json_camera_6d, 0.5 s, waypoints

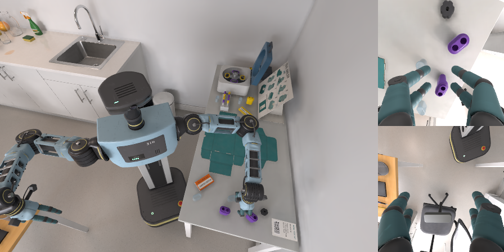R -613 373 758, 1 62 79, 100 2 -3, 112, tips 19 -66 131, 19 66 131, -19 66 131, -19 -66 131. L 265 401 924, 1 61 79, 6 79 -61, 37, tips 19 27 130, 19 -27 131, -19 -27 131, -19 27 131. Base. Camera 1094, -1 -61 -79
{"right": {"position": [-0.613, 0.373, 0.758], "rotation": [0.031, -0.788, 0.615, 0.999, 0.019, -0.025], "gripper": 0.112, "thumb": [0.019, -0.066, 0.131], "index": [0.019, 0.066, 0.131], "middle": [-0.019, 0.066, 0.131], "ring": [-0.019, -0.066, 0.131]}, "left": {"position": [0.265, 0.401, 0.924], "rotation": [0.998, -0.052, 0.034, 0.062, 0.791, -0.609], "gripper": 0.037, "thumb": [0.019, 0.027, 0.130], "index": [0.019, -0.027, 0.131], "middle": [-0.019, -0.027, 0.131], "ring": [-0.019, 0.027, 0.131]}, "base": [0.000, 0.000, 0.000]}

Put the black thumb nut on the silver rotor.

{"right": {"position": [-0.613, 0.373, 0.758], "rotation": [0.031, -0.788, 0.615, 0.999, 0.020, -0.025], "gripper": 0.112, "thumb": [0.019, -0.066, 0.131], "index": [0.019, 0.066, 0.131], "middle": [-0.019, 0.066, 0.131], "ring": [-0.019, -0.066, 0.131]}, "left": {"position": [0.379, 0.424, 0.945], "rotation": [0.998, -0.054, 0.033, 0.062, 0.790, -0.609], "gripper": 0.038, "thumb": [0.019, 0.027, 0.130], "index": [0.019, -0.027, 0.131], "middle": [-0.019, -0.028, 0.131], "ring": [-0.019, 0.027, 0.131]}, "base": [0.000, 0.000, 0.000]}
